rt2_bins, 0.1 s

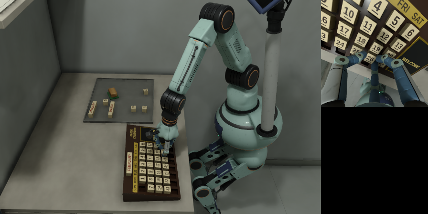R 342 277 54, 10 -2 -99, -1 -100 2, 18, tips 0 -29 148, 8 7 147, -9 6 147. Base. Camera 443 1186 960, -7 -80 -60, -100 7 2

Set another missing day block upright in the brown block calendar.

0 128 128 128 129 124 129 250 128 128 128 128 128 128 128 128 128 128 128 128
